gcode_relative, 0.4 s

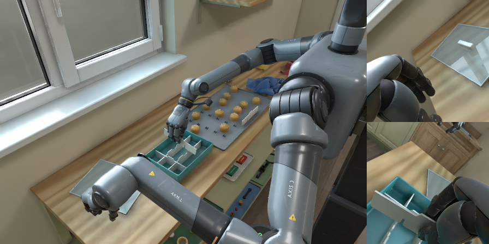R 502 116 105, -3 11 -99, -5 99 11, 0, tips 17 40 123, 24 54 124, 6 54 124, -13 42 57. L 399 539 169, 0 0 -100, -100 0 0, 29, tips 17 -24 123, 26 -70 125, 6 -70 124, -13 -40 67. Base. Camera -57 740 801, 52 -62 -59, -77 -64 -1

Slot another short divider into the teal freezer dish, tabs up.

T1 G91 G1 X-0.3 Y1.0 Z-15.8 A0.2 B6.5 C1.1 S0.0
T2 G91 G1 X0.0 Y0.0 Z0.0 A0.0 B0.0 C0.0 S29.3
